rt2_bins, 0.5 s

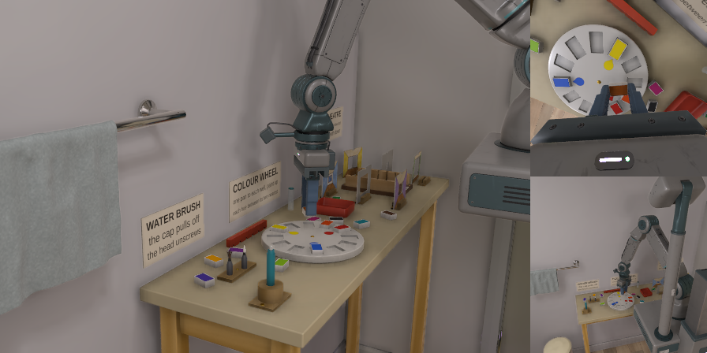R 454 190 65, 1 0 -100, 58 -81 1, 30. Base. Camera 32 1188 402, 45 -86 -25, -88 -47 1

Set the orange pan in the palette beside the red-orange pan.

0 136 106 116 129 129 109 193 128 128 128
